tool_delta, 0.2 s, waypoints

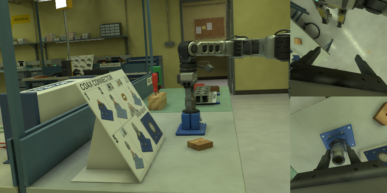R 161 233 1263, -1 100 0, -30 0 -95, 49. L 454 -32 743, 0 100 0, 39 0 -92, 110. Camera 347, -1 15 99, 100 7 0

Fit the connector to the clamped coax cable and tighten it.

R500500500500500444500 L500500500500500499500
